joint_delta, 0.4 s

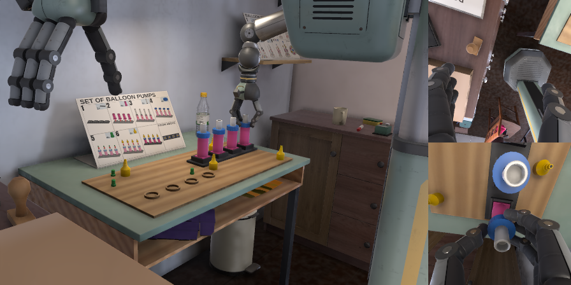R joints 78 74 -101 87 -68 -2 101, 448 -534 112, -1 -1 -100, 100 2 -1, 36, tips 0 -25 145, 23 15 145, 0 29 147, -23 20 146. L joints 156 74 -147 141 -83 15 -120, 333 353 323, 0 0 -100, 0 -100 0, 126, tips 0 76 145, 23 -74 147, 0 -74 147, -23 -74 147. Torso joints 718. Base. Camera -74 724 398, 44 -86 -26, -88 -47 5

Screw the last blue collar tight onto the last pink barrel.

R482501525495493500674485t500518494i500498499m500486497r500491497 B500500500
